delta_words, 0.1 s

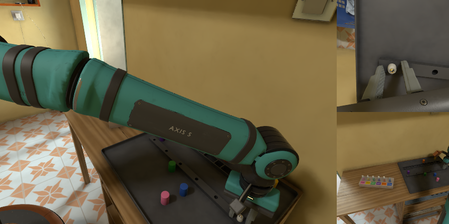R 212 478 285, 0 100 0, -85 0 52, 31. Camera 1278, 2 51 86, 100 -5 0

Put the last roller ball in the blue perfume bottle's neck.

R right 0 close 25
